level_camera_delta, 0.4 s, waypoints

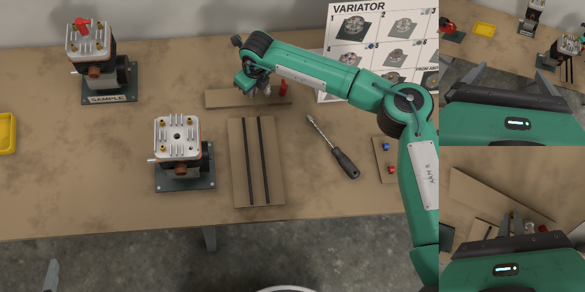R 88 1077 596, 0 100 -1, 73 1 68, 9. L -354 750 55, -16 64 76, 98 1 20, 110. Base. Camera 1113, -1 93 37, 100 1 0

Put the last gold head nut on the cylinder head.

R500450470500446500491 L500500499 B500499500
